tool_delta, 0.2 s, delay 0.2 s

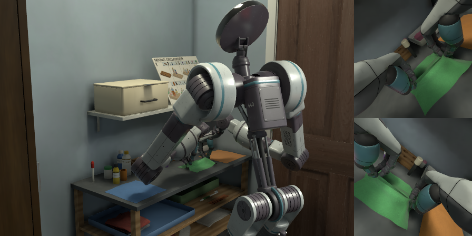R 175 675 2318, 1 100 0, -82 1 57, 0, tips 22 50 151, 30 70 153, 6 70 153. L 72 676 2205, 0 100 -1, 56 0 -83, 0, tips 22 -52 151, 30 -71 154, 6 -67 153. Base. Camera 718, 0 19 98, 100 0 0

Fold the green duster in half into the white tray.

R499500481t500506498i500495498m500498499 L501501482500500504500t500495498i500506498m500500500 B500500500
